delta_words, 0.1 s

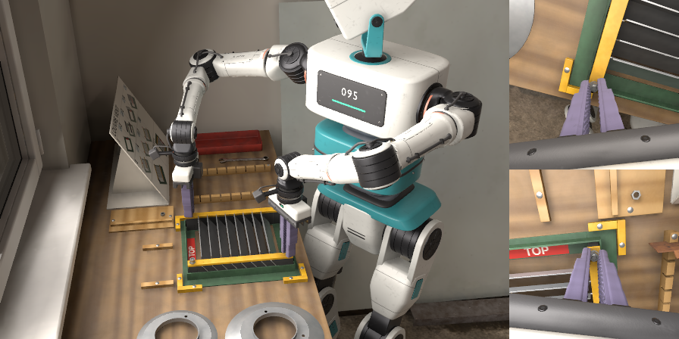R -197 1068 1529, 0 100 1, 12 -1 99, 12. L 81 1068 1346, 0 100 0, -52 0 85, 12. Base. Camera 1135, 0 52 85, 100 1 0

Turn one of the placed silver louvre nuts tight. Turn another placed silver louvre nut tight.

R cw 27 close 12 L right 1 near 1 cw 27 close 12 B500500500
